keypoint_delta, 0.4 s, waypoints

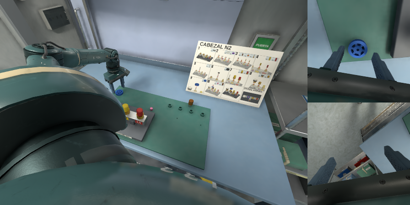R 386 228 -14, 0 100 0, -68 0 73, 110. L -215 507 613, -1 100 -1, -63 -2 -78, 62. Base. Head 47 46. Camera 559, 0 72 70, 100 0 0

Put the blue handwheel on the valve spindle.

R500500500 L500527502500500501500500501 B500500500
